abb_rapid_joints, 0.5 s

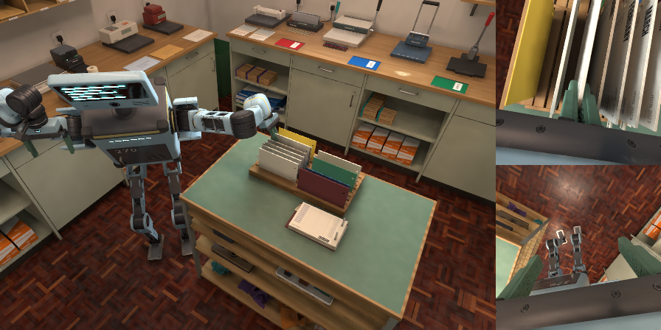R joints 164 40 -85 98 -49 115 -111, 382 -201 434, 0 0 -100, 0 -100 0, 110. L joints 144 36 81 127 -76 -87 -119, 92 665 151, 33 37 -87, 74 -67 0, 4. Torso joints 371. Base. Camera 1313 334 1166, -72 11 -69, 15 99 0
T_ROB_R: MoveAbsJ [163.6,40.5,-85.1,98.4,-48.6,115.3,-110.9], vmax, fine, tool0;
T_ROB_R: g_MoveTo 110.0;
T_ROB_L: MoveAbsJ [144.2,35.9,80.8,126.9,-75.9,-87.5,-119.3], vmax, fine, tool0;
T_ROB_L: g_MoveTo 4.1;
Set_torso [371.1];
Set_base [0.0,0.0,0.0];

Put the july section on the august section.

T_ROB_R: MoveAbsJ [163.7,40.5,-85.1,98.3,-48.6,115.4,-110.9], vmax, fine, tool0;
T_ROB_L: MoveAbsJ [147.4,32.4,64.0,122.5,-86.9,-96.7,-110.9], vmax, fine, tool0;
T_ROB_L: g_MoveTo 0.3;
Set_base [0.0,-0.1,0.0];
